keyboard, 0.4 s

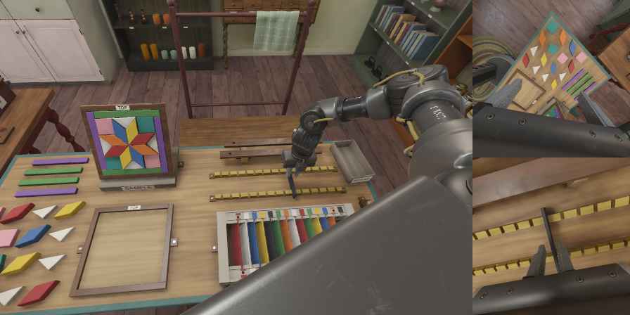R 237 735 482, 0 100 0, 100 0 8, 22. L -683 372 207, 1 100 -1, -55 2 83, 110. Camera 803, 2 80 60, 100 -3 0

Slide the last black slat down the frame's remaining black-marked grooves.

R> f11 s1
